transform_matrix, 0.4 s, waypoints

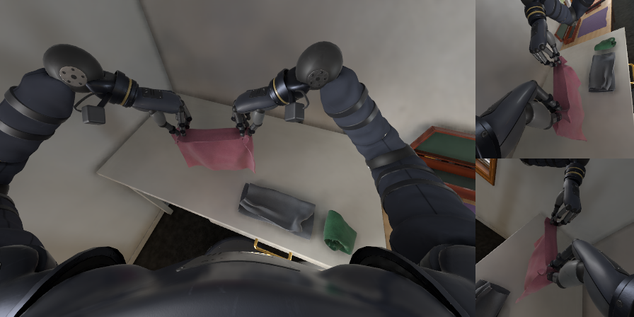R 426 -19 1108, 2 9 -100, 31 95 9, 3, tips 13 33 126, 22 49 125, 4 53 127, -13 47 121, -28 49 109. L 426 159 1107, 3 -9 -100, -34 93 -10, 0, tips 14 -36 125, 22 -50 126, 4 -52 126, -12 -47 122, -28 -49 109. Base. Head 0 57. Camera 120 0 1437, 54 0 -84, 0 -100 0
right matrix: -0.952 0.306 0.021 0.426 0.307 0.948 0.088 -0.019 0.007 0.090 -0.996 1.108; gripper: 0.003; thumb: 0.013 0.033 0.126; index: 0.022 0.049 0.125; middle: 0.004 0.053 0.127; ring: -0.013 0.047 0.121; little: -0.028 0.049 0.109
left matrix: -0.939 -0.342 0.034 0.426 -0.343 0.935 -0.090 0.159 -0.001 -0.096 -0.995 1.107; gripper: 0.000; thumb: 0.014 -0.036 0.125; index: 0.022 -0.050 0.126; middle: 0.004 -0.052 0.126; ring: -0.012 -0.047 0.122; little: -0.028 -0.049 0.109
base: 0.000 0.000 0.000
head: -0.001 0.994

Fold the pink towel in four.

right matrix: -0.951 0.308 -0.005 0.425 0.307 0.948 0.079 -0.020 0.029 0.074 -0.997 1.077; gripper: 0.000; thumb: 0.017 0.058 0.117; index: 0.020 0.040 0.121; middle: 0.005 0.046 0.123; ring: -0.013 0.046 0.121
left matrix: -0.939 -0.344 0.007 0.425 -0.343 0.935 -0.090 0.160 0.024 -0.087 -0.996 1.076; thumb: 0.017 -0.056 0.118; index: 0.019 -0.040 0.121; middle: 0.005 -0.045 0.122; ring: -0.012 -0.047 0.121
